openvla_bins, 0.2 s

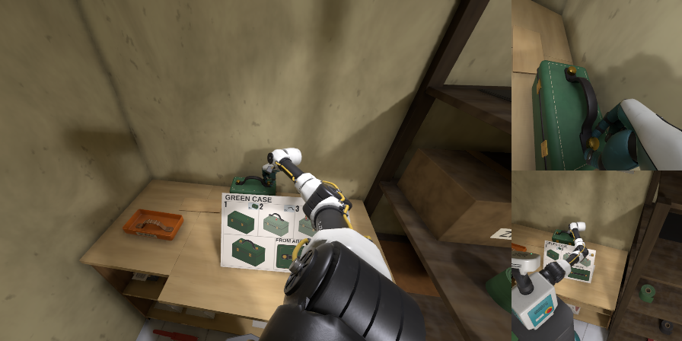R 65 60 956, 1 80 60, -65 -46 61, 7, tips 15 31 125, 15 63 126, 6 43 74, -10 40 66, -21 39 59. Base. Head -54 37. Camera 1568, 0 -80 -60

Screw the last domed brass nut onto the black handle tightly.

128 128 128 128 129 129 0 128 131 127 129 124 127 128 128 128 128 128 128 128 128 128 128 128 128 128 128
